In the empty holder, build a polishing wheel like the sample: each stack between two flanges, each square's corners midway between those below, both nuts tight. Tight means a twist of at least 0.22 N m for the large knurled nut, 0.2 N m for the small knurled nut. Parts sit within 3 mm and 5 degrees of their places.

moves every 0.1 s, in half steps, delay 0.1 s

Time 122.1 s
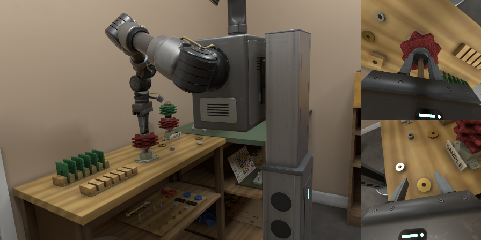C511 R521592637447564445428500569068e601507639 L457571560500600500464500407037e455469505

hold
L500498500500500500510
hold
hold
hold
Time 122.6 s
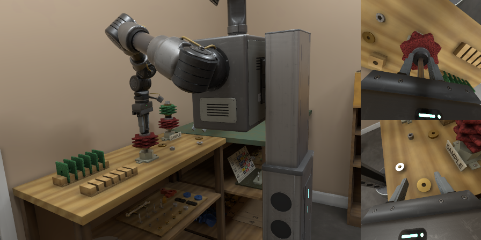C511 R521592637447564445428500569068e601507639 L457571560500600500464500407045e455469505

hold
hold
L501500498500474500500
L500500500500426500500
L500500500500394500500
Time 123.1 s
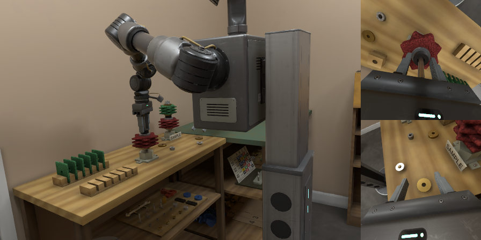C511 R522592637447564445428500569068e601507639 L457571560500600500479500402047e453470504

L498500499500386500500
L499500497500384500500
L500500500500382500500
L500500500500384500500
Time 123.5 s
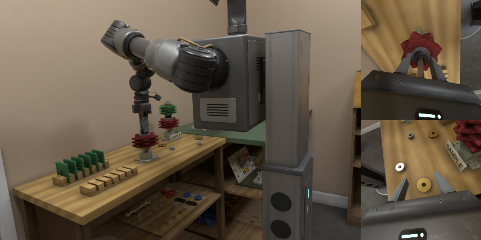C511 R521592637447564445428500569068e601507639 L457571560500600500560500420047e449477503

L501500498500384500500
L500500500500382500500
L500500500500382500500e496514500
L501500498500384500500e502498501
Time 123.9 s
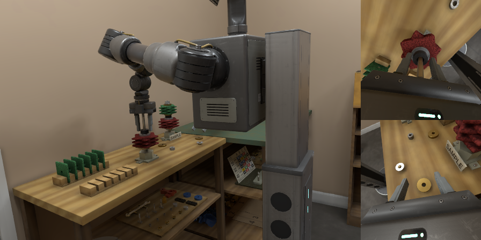C511 R521592637447564445428500569068e601507639 L457571560500600500599500485047e447481503

L500498500500386500500e502496501
L500498500500384500500e500498500
L501500498500384500500e500498500
L501500498500382500500e501502503
